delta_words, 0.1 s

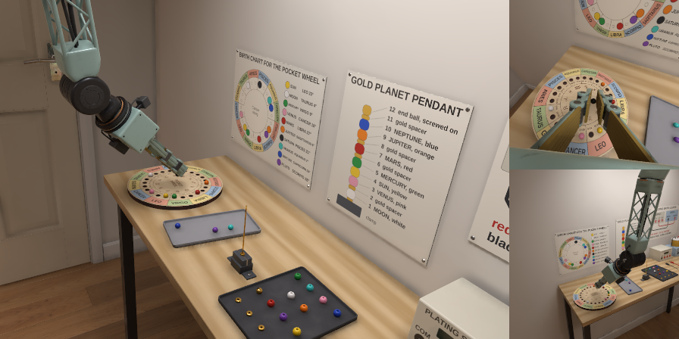R -178 486 1070, 51 71 49, 71 -2 -71, 12. Base. Camera 564, 3 41 91, 100 -8 0

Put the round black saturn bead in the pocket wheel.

R left 21 down 4 away 53 tipaway 1 ccw 5 close 4 B500500500
